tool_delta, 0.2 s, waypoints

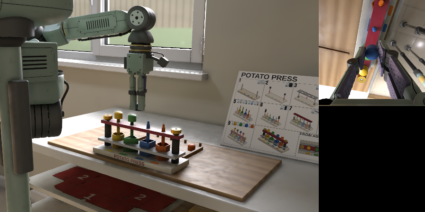R -53 195 1024, 0 100 0, -34 0 -94, 24. Base. Camera 1184, 1 19 98, 100 -3 0

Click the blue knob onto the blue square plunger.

R516506511500501500490 B500500500
